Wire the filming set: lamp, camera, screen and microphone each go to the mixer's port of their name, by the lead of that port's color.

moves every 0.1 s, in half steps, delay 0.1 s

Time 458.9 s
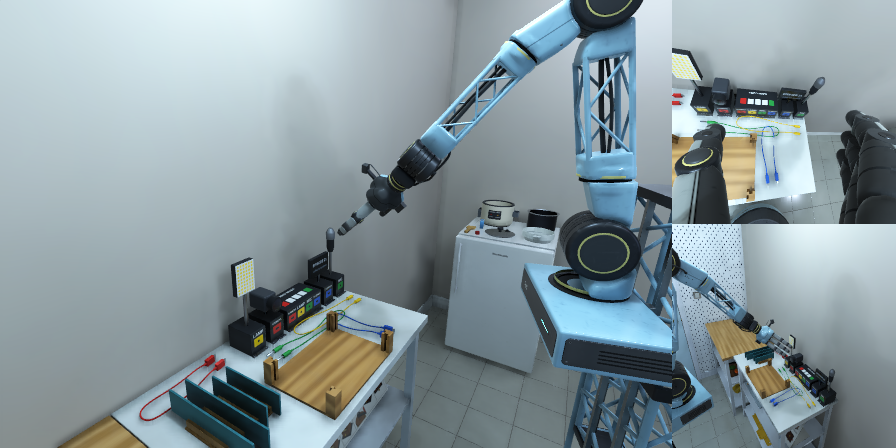C516 R522572520456568559563476574152t500408676i530590678m500590678r470590678e631443453

hold
R503500499 B501500500
R510500498 B504500500
R515500496 B508500500
R518500494 B511500500
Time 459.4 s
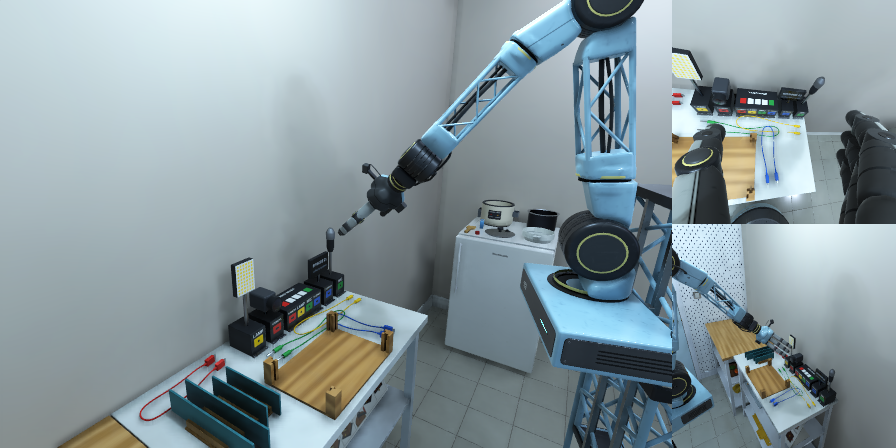C516 R523571520456568559563476574152t500408676i530590678m500590678r470590678e631443452

R520500493 B512500500
R520500493 B511500500
R515500496 B508500500
R509500499 B504500500
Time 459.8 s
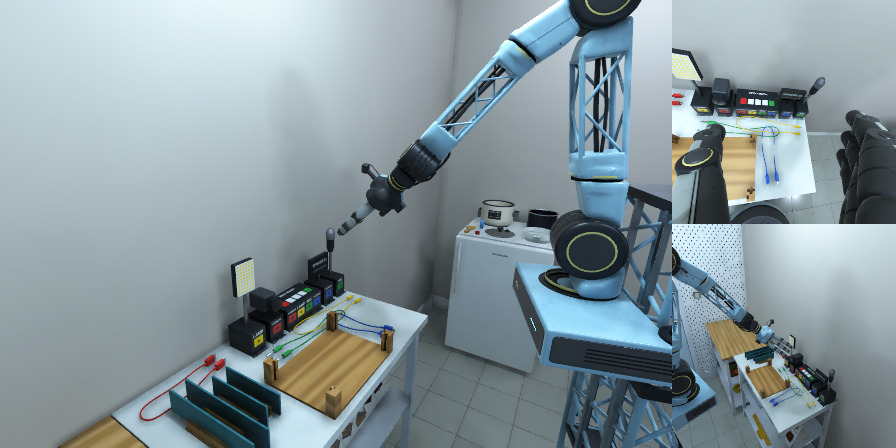C516 R522572520456568559562476574152t500408676i530590678m500590678r470590678e630442452

R504500500
hold
hold
hold
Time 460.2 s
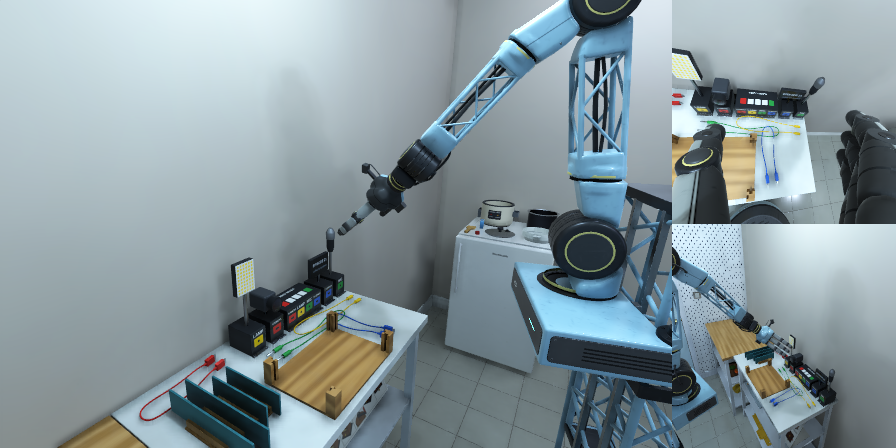C516 R522572520456568559563476574152t500408676i530590678m500590678r470590678e630442452

hold
hold
R500502500e489490504
Re481482509
Re476476511
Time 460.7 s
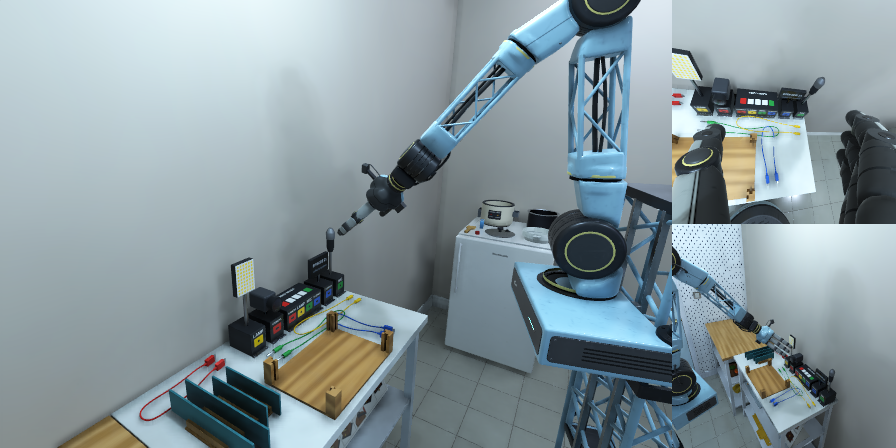C516 R522572520456568559563476574152t500408676i530590678m500590678r470590678e628440453

Re472474514
Re467470516
Re464468517
Re462468518
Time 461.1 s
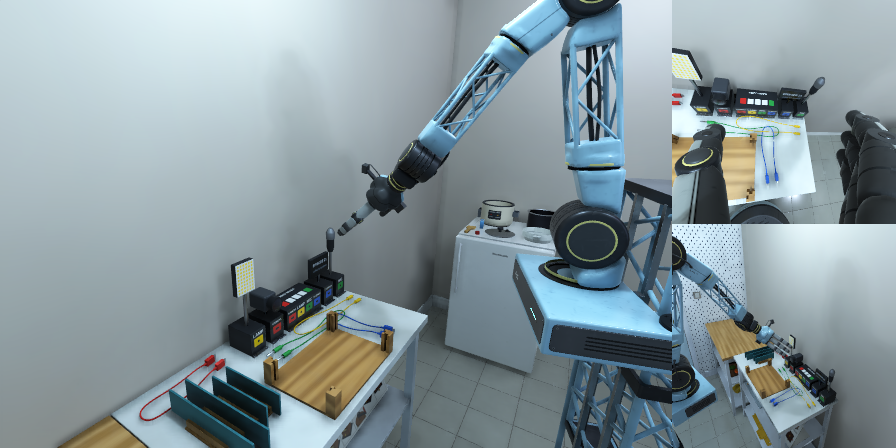C516 R522572520456568559563476574152t500408676i530590678m500590678r470590678e622434456

Re461468520
Re458468521
Re458470521
Re463474519
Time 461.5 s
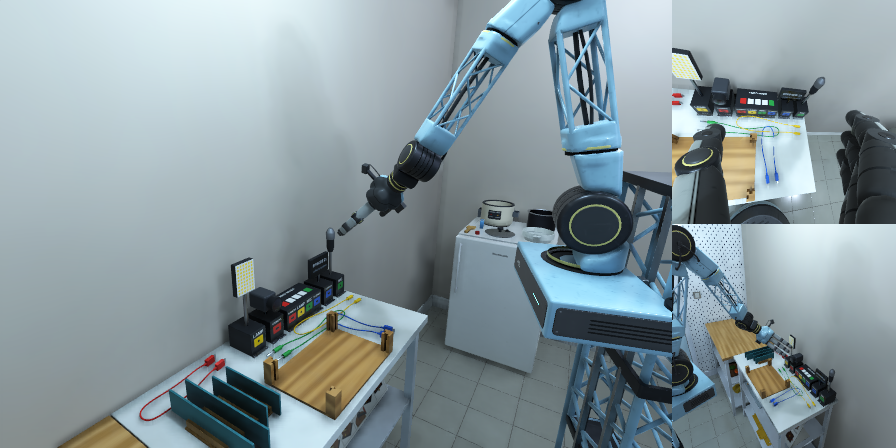C516 R522572520456568559562476574152t500408676i530590678m500590678r470590678e613427460

Re469478517
Re474482515
R500498500e480486511
R500498500e488490508
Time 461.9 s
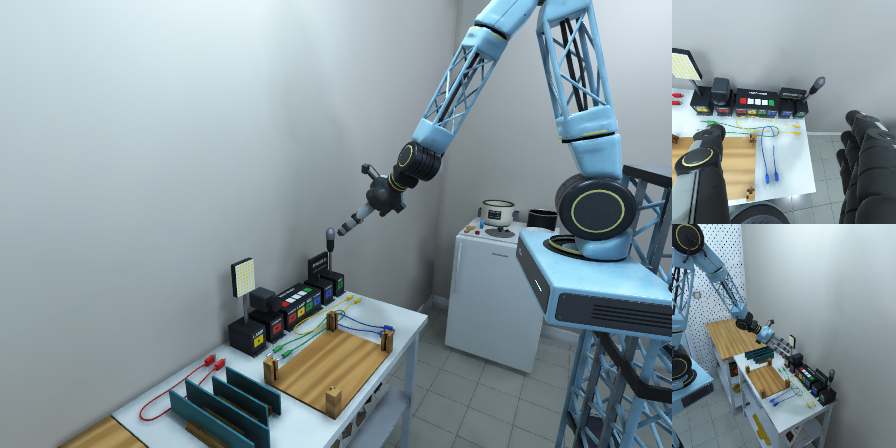C516 R522572520456568559562476574152t500408676i530590678m500590678r470590678e607424463

hold
hold
hold
R484518487
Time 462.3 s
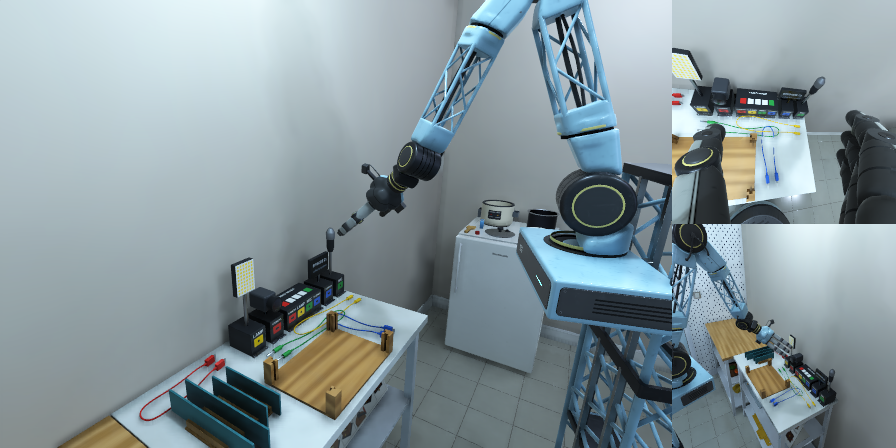C516 R522572520456568559562476574152t500408676i530590678m500590678r470590678e607423464

R465538470499500502500
R447556456496500505500
R441562451495500507500
R441566449496502509500
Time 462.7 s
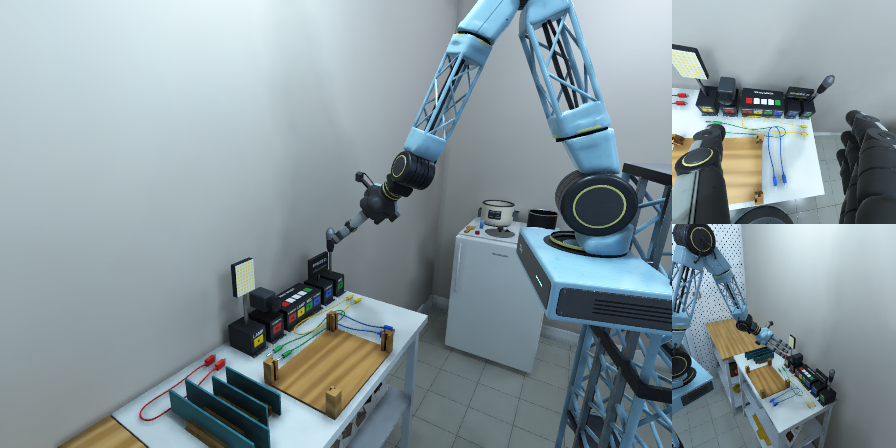C516 R514580513454568558563479575152t500408676i530590678m500590678r470590678e592429467

R440568446495502511500
R439568444493500510500
R444568443493500510500
R448568443493500512500
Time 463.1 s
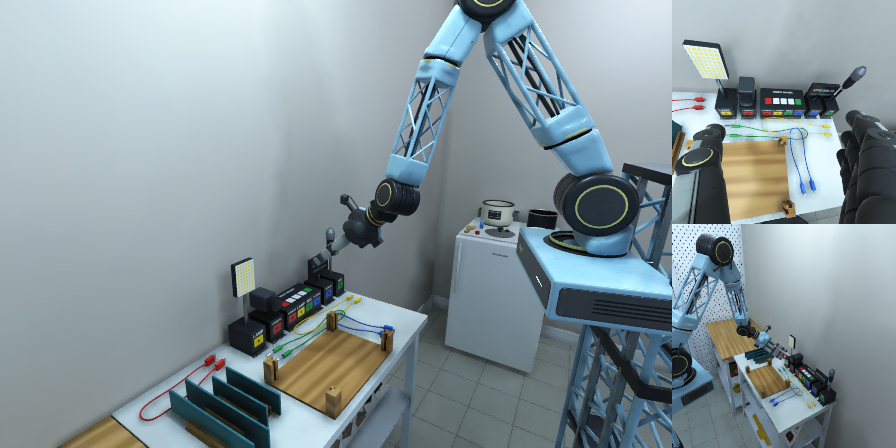C516 R502595501451567556565486574152t500408676i530590678m500590678r470590678e573441470

R448570443493500512500
R450570444493500510500
R452568445493500510500
R457564447494498508500
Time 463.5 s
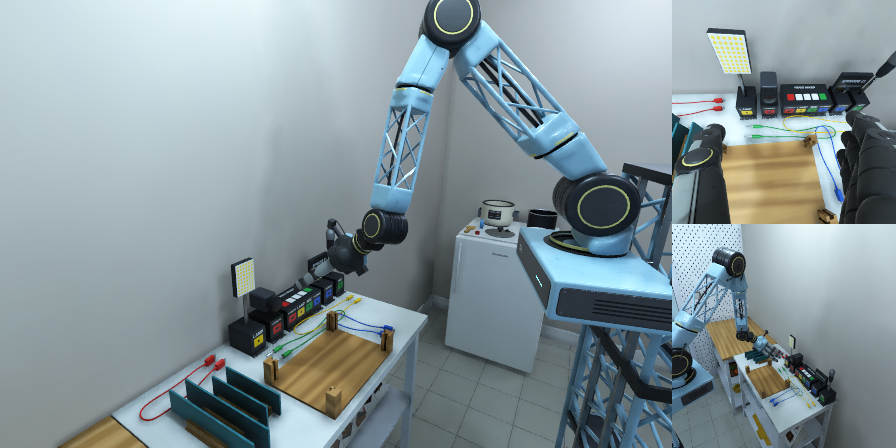C516 R491610489446565553567494574152t500408676i530590678m500590678r470590678e556455471

R462558451495498507500
R467546460
R476536470498500504500
R486520481
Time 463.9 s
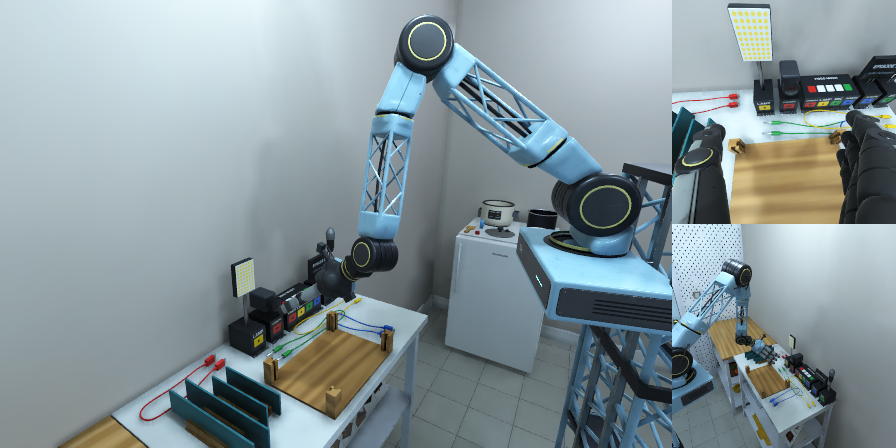C516 R483621480443564551567499575152t500408676i530590678m500590678r470590678e546466469

hold
hold
hold
hold
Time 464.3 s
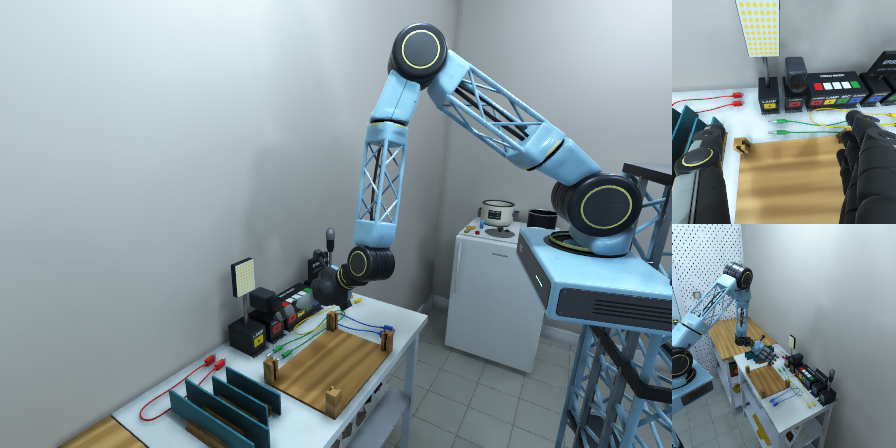C516 R482623478443564551566500575152t500408676i530590678m500590678r470590678e545467469

Ri500506497r500506497
Ri500517492r500517492
Ri500522488r500522488
Ri500522487r500522487
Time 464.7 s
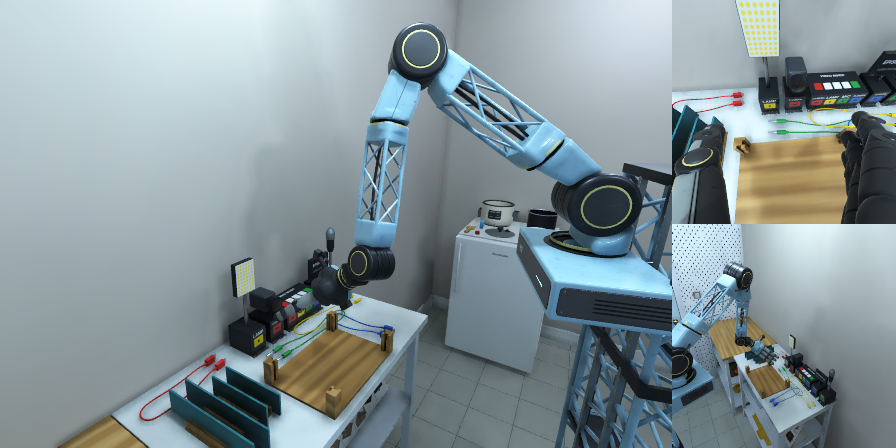C516 R482623478443564551566500575152t500408676i530605672m500590678r470605672e545467469

Ri500517488r500517488
Ri500513489r500513489
Ri500508493r500508493
hold
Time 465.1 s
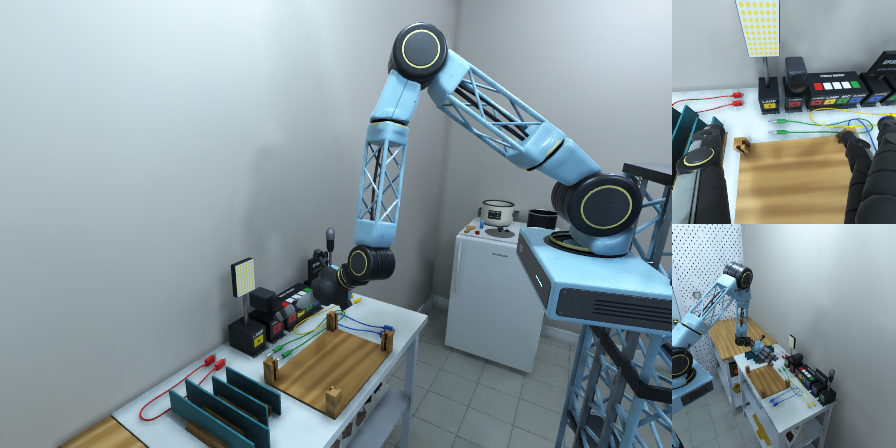C516 R482623478443564551566500575152t500407676i530623658m500590678r470623658e545467469

R497502501t500502500m500499500
R489508500498500499500t500505500m500495500
R478514499496502498500t500508500m500492500
R472516499t500510500m500490500
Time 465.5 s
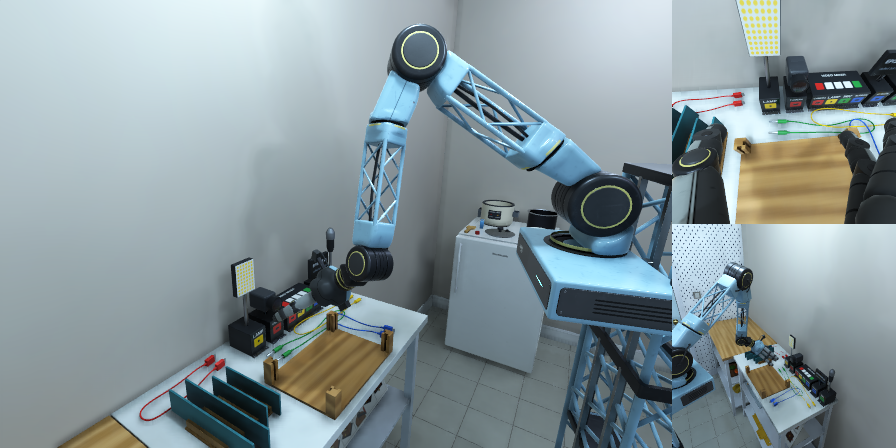C516 R480624478443565551567501574149t500412676i530625657m500585679r470625657e544469469

R468516497496502498500t500511500m500490500
R467516497494504498500t500509499m500490499
R462514497493504497500t500507499m500490499
R458514497491504496500t500506500m500490500
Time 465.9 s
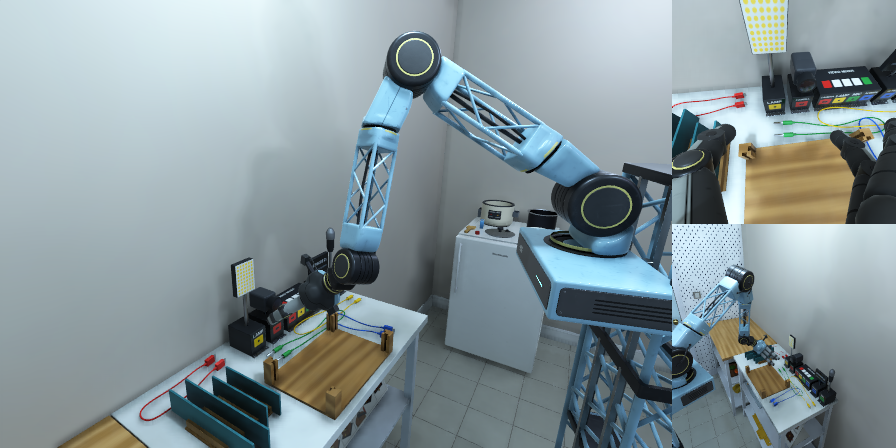C516 R474627478445567550569502573127t500423676i530625657m500573678r470625657e542471469

R453514497489506495500t500506500m500489500
R453512497489508495500t500507500m500489500
R453510497489506495500t500508500m500488500
R453510497489506495500t500508500m500489500
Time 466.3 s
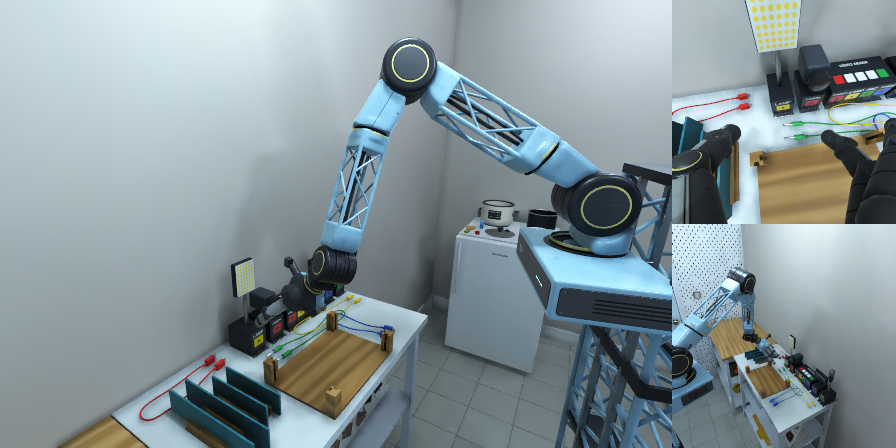C516 R463631477451573547572505569104t500431676i530625657m500559678r470625657e540475470

R453508497487508494500t500508500m500488500
R451506497487508494500t500509500m500488496
R451506498487508494500t500509499m500488490
R452506499487510494500t500510500m500489486
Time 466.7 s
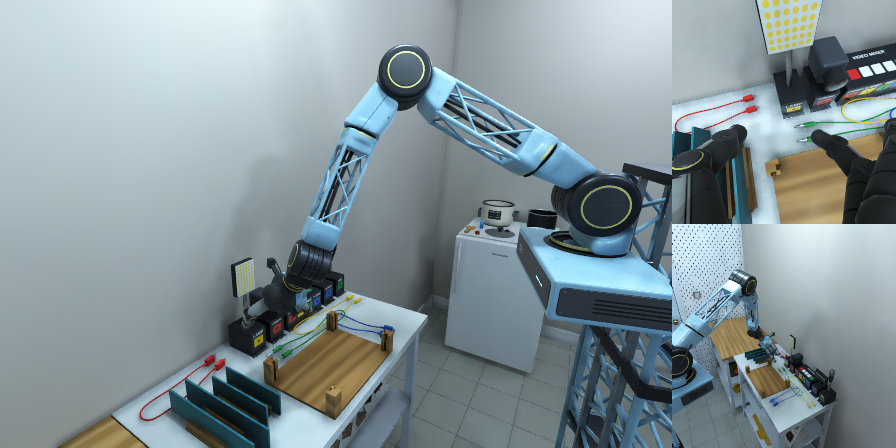C516 R453633476457579543577507564079t500440676i530625657m500543674r470625657e538479470

R452506499487510494500t500509500m500490486
R451506497489508495500t500509499m500491491
R453506497490508493500t500510494m500490496
R453506497488510493500t500511489m500494499
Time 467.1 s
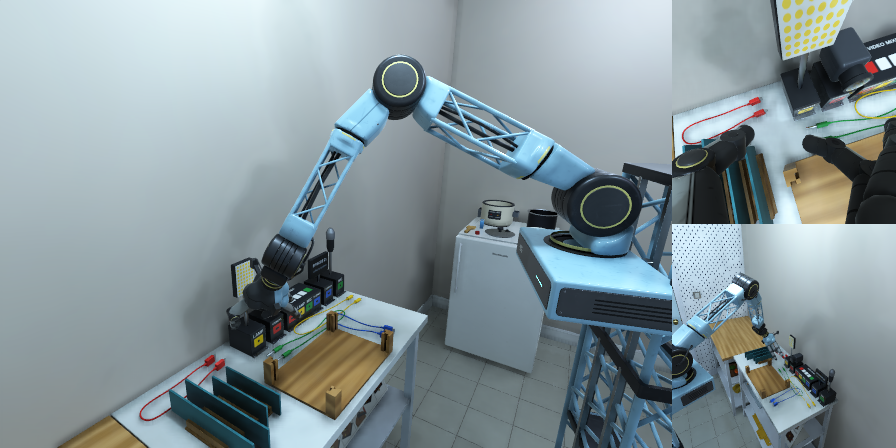C516 R444634475463584540581509558059t500449676i530625657m500532660r470625657e536483472

R452506499488510493500t500511485m500495500
R454508500490510493500t500511487m500497500
R454508500490510493500t500510491
R453510497489510495500t500508496
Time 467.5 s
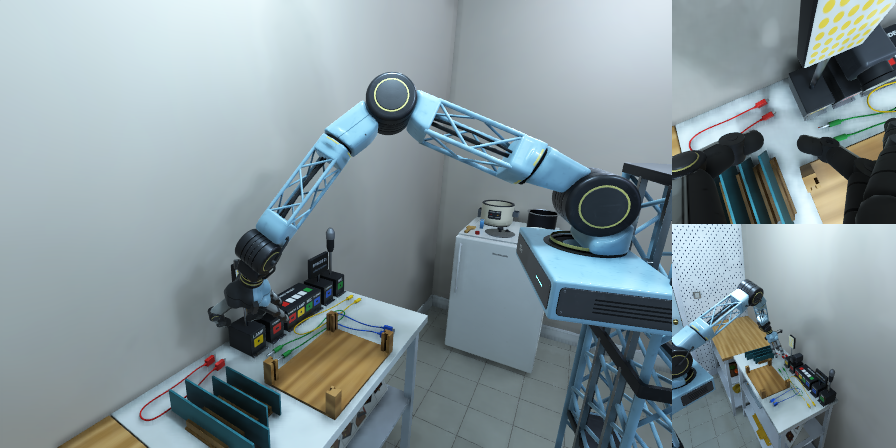C516 R433636475472589535586508550036t500466658i530625657m500525660r470625657e532494478

R452514499489510495500t500506499m500499500
R454516500490510493500t500505501
R455518498490510493500t500502499i500497503m500492497r500497503
R462524497492510494500t500501501i500500501m500499500r500500501
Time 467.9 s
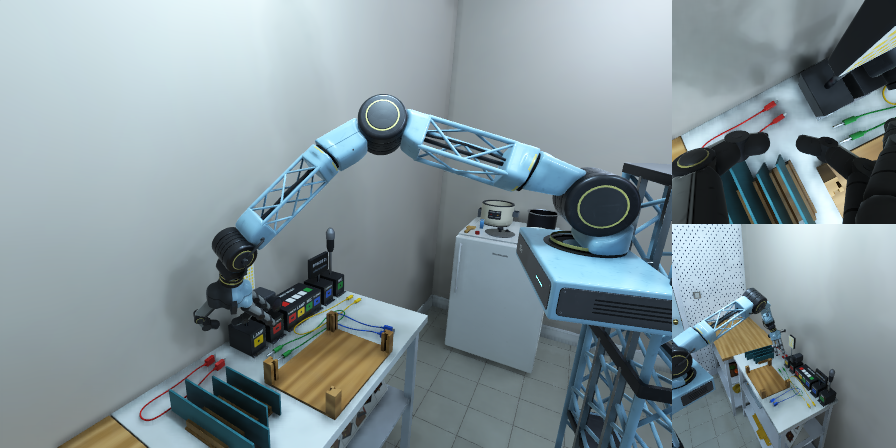C516 R424640474479593530590507542028t500472657i530624657m500523660r470624657e528507480

R468530499492510494500t500501500m500499500
R474536500492510494500t500501501i500501499m500504502r500501499
R478540501492510494500
R482542501493510495500t500501500
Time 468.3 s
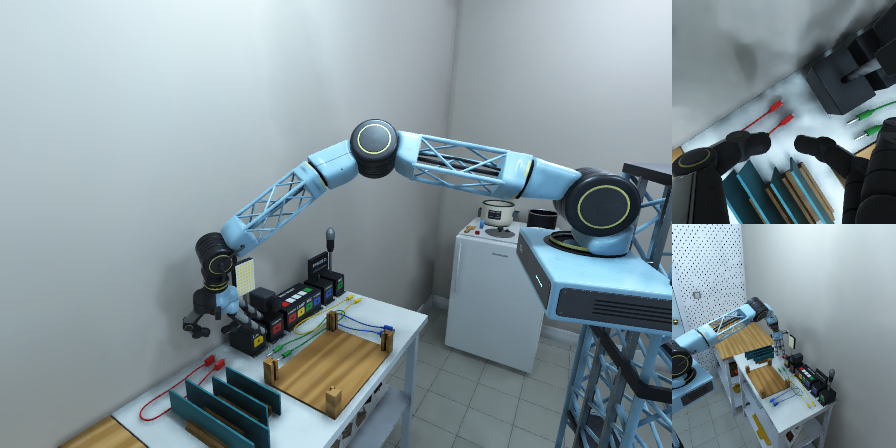C516 R418647474486596526594504535028t500472658i530623658m500524660r470623659e524521479

R487540501493510495500i500502498m500501500r500502498
R492540499493508495500
R497540501495506496500i500503497r500503497
R499538502495506496500
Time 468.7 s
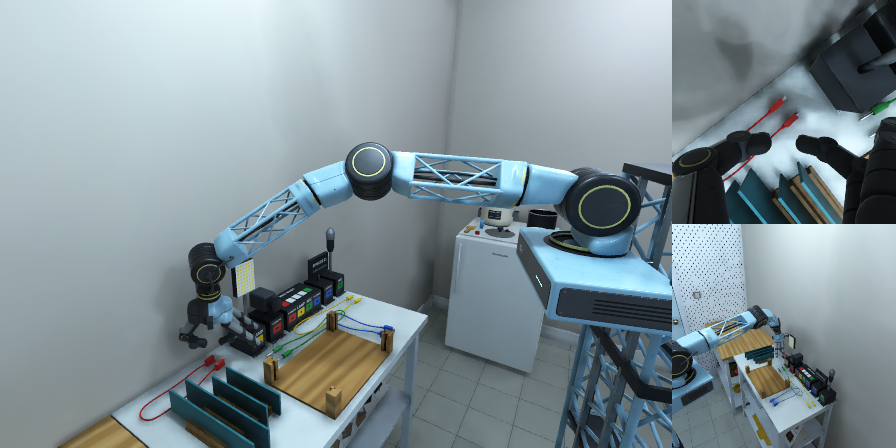C516 R416656474492597522596501529028t500473658i530622659m500525660r470622659e522534477

R498536499497506497500
R500532500499504497500
R500528500498502499500
R499524502
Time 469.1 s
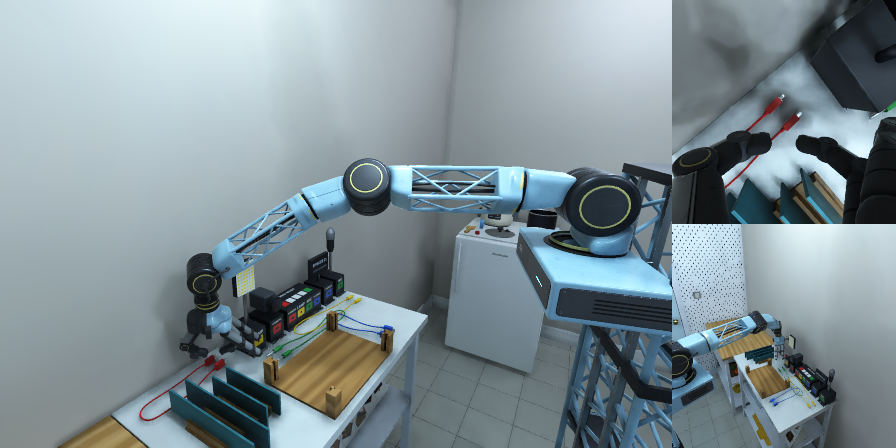C516 R416663473495598520597499526028t500473658i530622659m500525660r470622659e522542475

R499522502
R500514500500500500500
hold
hold
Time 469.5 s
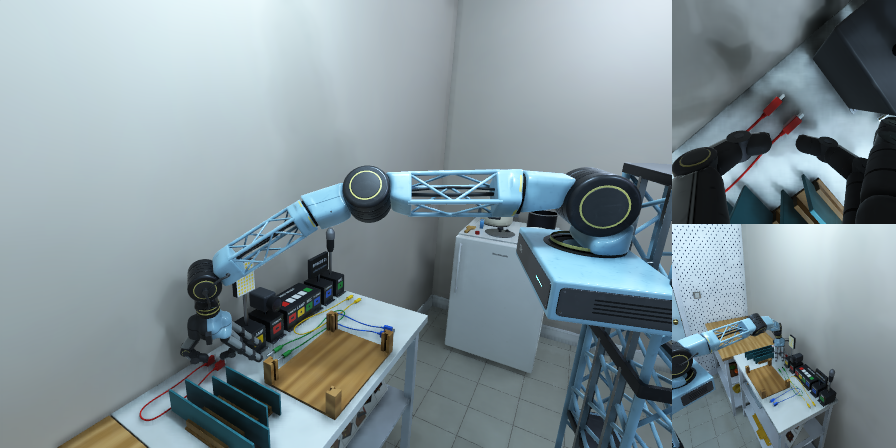C516 R416666473495598520597500525028t500473658i530622659m500525660r470622659e521545475

R502500501
hold
R500502500500502500500
R497504501501504498500
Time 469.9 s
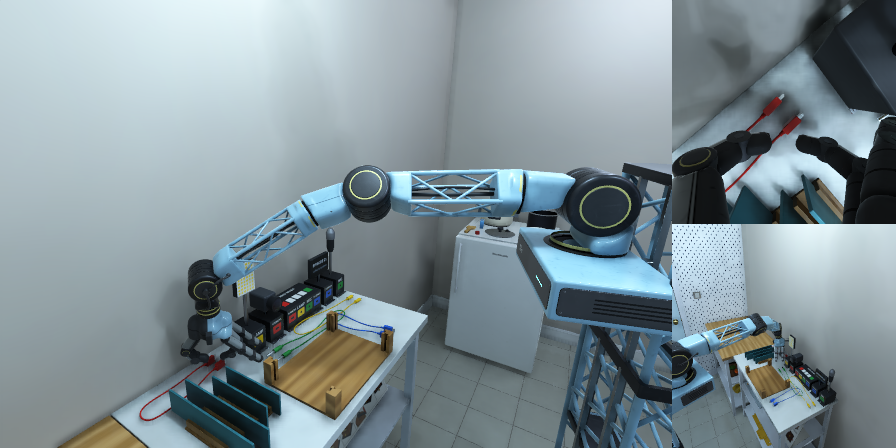C516 R416666473495598520597500525028t500473658i530622659m500525660r470622659e521545475

R496508500501504498500
R494508499500504500500
R496508500
R500510500500502500500
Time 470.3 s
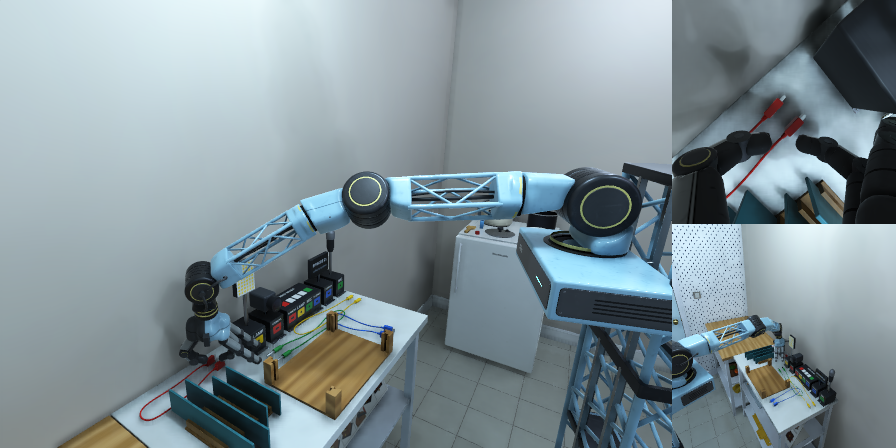C516 R415668474496598520597499522028t500473658i530622659m500525660r470622659e521549472

R500512500
R500510500
R500510500
R500510500
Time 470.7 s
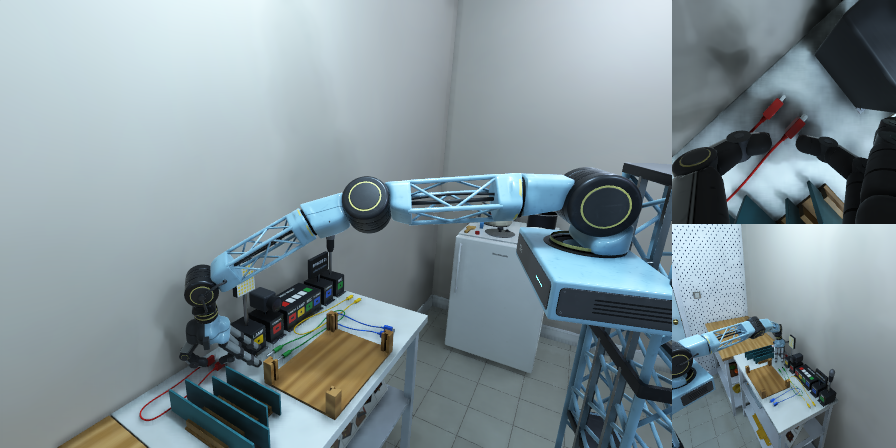C516 R415670473497598520598499522028t500473658i530622659m500525660r470622659e521552471

R500512500
R500510500
R500510500
R500506500
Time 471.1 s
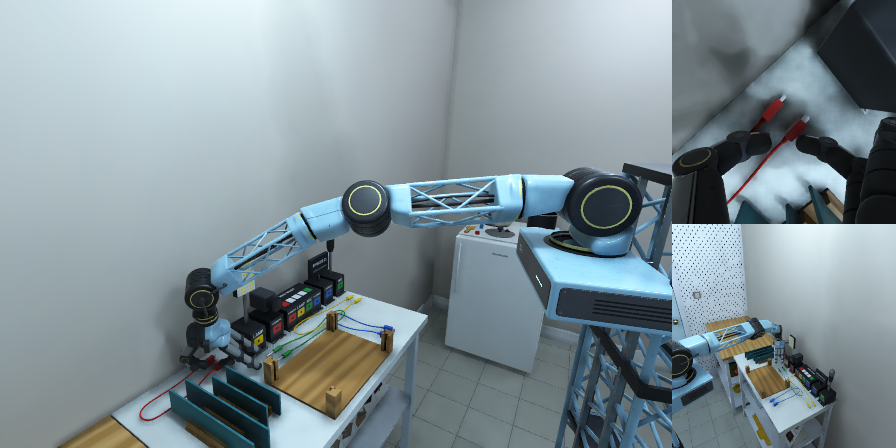C516 R415672473497598520598499522028t500473658i530622659m500525660r470622659e521553471

R500506500
R500504500
R502506501
R500506500
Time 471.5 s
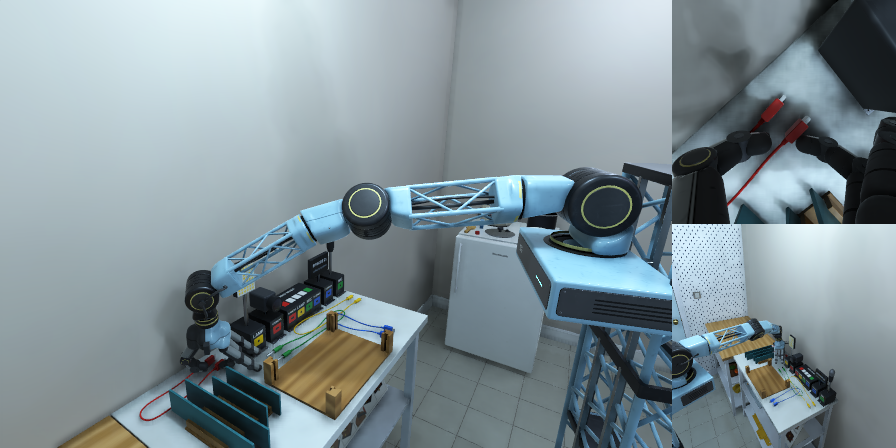C516 R415674473497598520598499522028t500473658i530622659m500525660r470622659e521555470

R500506500
R500506500
R502506501
R502506501r500502498
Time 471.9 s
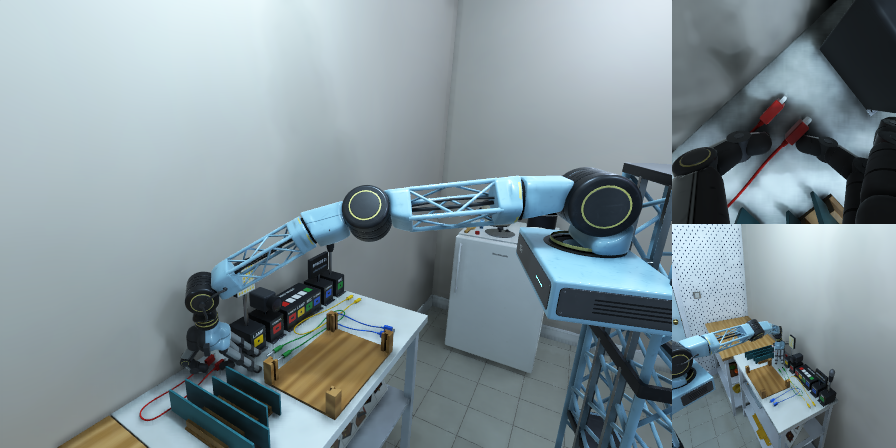C516 R415675474497598520598499522028t500473658i530622659m500525660r470622659e521556470

R500506500
R500508500r500503498
Rr500503497
Rr500503497
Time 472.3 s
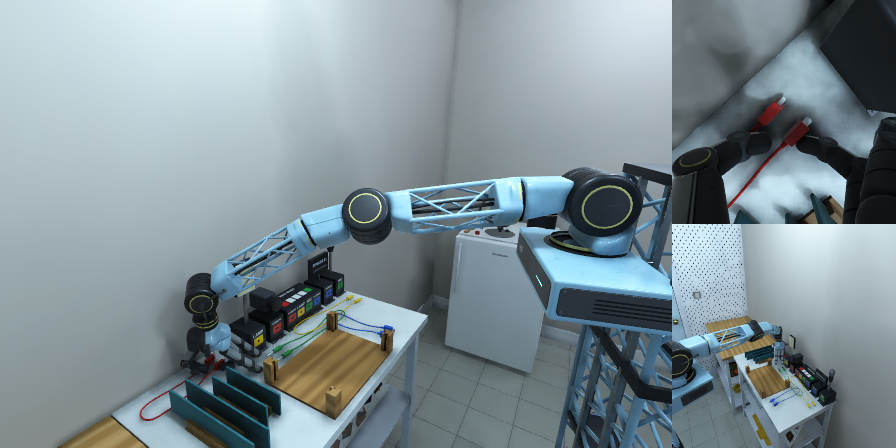C516 R415676474497598520598498522028t500473658i530622659m500525660r470625657e521558469

R500500500
hold
R500500500500500500500r500499500
Rr500499501
